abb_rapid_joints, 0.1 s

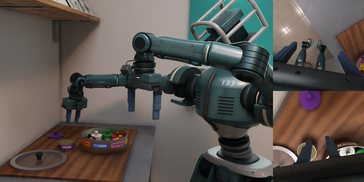R joints 71 84 -68 85 -106 91 -97, 410 -599 982, 4 -24 -97, -99 -12 -1, 36. L joints 117 11 -94 77 -65 97 -113, 460 4 1154, 0 0 -100, 0 -100 0, 110. Torso joints 405. Base. Camera 1039 723 1361, -60 -78 -15, -80 61 3
T_ROB_R: MoveAbsJ [70.7,83.6,-67.8,85.0,-106.0,91.0,-96.7], vmax, fine, tool0;
T_ROB_R: g_MoveTo 36.2;
T_ROB_L: MoveAbsJ [116.6,11.2,-93.9,77.3,-64.8,96.9,-113.2], vmax, fine, tool0;
T_ROB_L: g_MoveTo 110.0;
Set_torso [405.2];
Set_base [0.0,0.0,0.0];

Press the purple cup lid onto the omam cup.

T_ROB_R: MoveAbsJ [71.2,80.6,-66.9,73.0,-108.9,88.9,-106.6], vmax, fine, tool0;
T_ROB_L: MoveAbsJ [116.6,11.2,-94.0,77.2,-64.8,96.9,-113.2], vmax, fine, tool0;
